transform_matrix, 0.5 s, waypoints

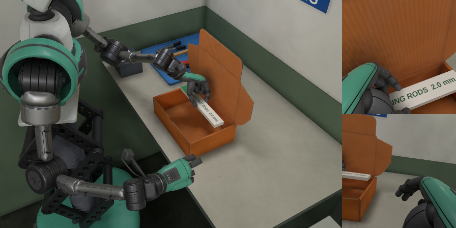R 389 -377 140, 29 61 -74, 90 9 42, 66, tips 15 6 124, 24 87 126, 6 88 125, -10 40 66, -22 39 60. L 517 -63 115, 15 -40 -91, -94 -34 -1, 20, tips 15 -22 124, 15 -71 125, 6 -45 63, -10 -43 56, -22 -42 51. Base. Camera 268 -1012 957, 10 73 -68, 99 -15 -1
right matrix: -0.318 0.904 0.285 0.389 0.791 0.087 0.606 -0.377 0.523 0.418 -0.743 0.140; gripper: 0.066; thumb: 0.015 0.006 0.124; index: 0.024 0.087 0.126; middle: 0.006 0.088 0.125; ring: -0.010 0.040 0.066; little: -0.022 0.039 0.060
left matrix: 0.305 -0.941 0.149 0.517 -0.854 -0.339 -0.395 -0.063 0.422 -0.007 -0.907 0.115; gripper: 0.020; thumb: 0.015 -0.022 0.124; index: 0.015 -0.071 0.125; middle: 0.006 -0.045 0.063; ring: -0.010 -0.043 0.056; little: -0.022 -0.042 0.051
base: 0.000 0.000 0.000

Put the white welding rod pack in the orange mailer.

right matrix: -0.318 0.904 0.285 0.389 0.791 0.087 0.606 -0.377 0.522 0.418 -0.743 0.141; index: 0.024 0.087 0.125; ring: -0.010 0.040 0.067; little: -0.021 0.039 0.059
left matrix: 0.304 -0.941 0.150 0.520 -0.853 -0.339 -0.396 -0.059 0.423 -0.007 -0.906 0.040; gripper: 0.005; thumb: 0.017 -0.048 0.116; index: 0.019 -0.045 0.117; middle: 0.006 -0.044 0.064; little: -0.021 -0.041 0.052
